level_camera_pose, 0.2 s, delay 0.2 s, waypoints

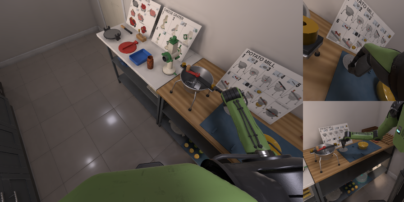R 462 660 384, 8 100 1, 87 -7 49, 6, tips 19 32 124, 16 61 125, 6 45 63, -10 43 56. Base. Camera 1633, 0 85 53, 100 0 0
R615665346508600501587493549006t500500500i500500500m500500500r500500500 B500500500

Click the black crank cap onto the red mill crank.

R608642354512599500582490557000t502527489i504472488
